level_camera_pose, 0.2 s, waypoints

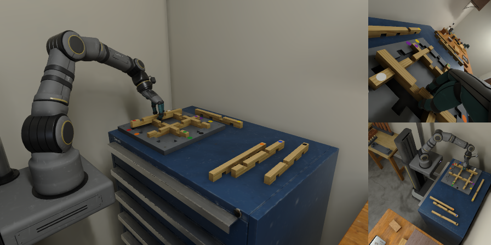R -118 354 991, 2 100 4, 69 1 -72, 11, tips 13 26 106, 18 50 107, 3 49 105. Base. Camera 390, -1 36 93, 100 3 0
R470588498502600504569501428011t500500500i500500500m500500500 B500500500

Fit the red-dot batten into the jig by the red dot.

R470589498504600506569502428000t500520493i499491497m501490495
